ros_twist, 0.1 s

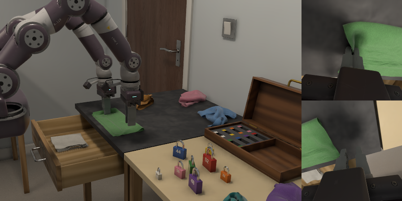R 480 -210 898, 1 0 -100, -14 -99 0, 20. L 499 87 834, 1 -9 -100, 0 -100 9, 3. Base. Camera -10 -1277 1363, 45 84 -31, 88 -47 2

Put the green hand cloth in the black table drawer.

right_twist: {linear: {x: 0.000, y: 0.000, z: 0.000}, angular: {x: 0.00, y: 0.00, z: 0.00}}
right_gripper: {position: 0.020}
left_twist: {linear: {x: 0.001, y: -0.007, z: 0.000}, angular: {x: 0.03, y: 0.01, z: 0.04}}
left_gripper: {position: 0.004}
cmd_vel: {linear: {x: 0.000, y: 0.000}, angular: {z: 0.00}}
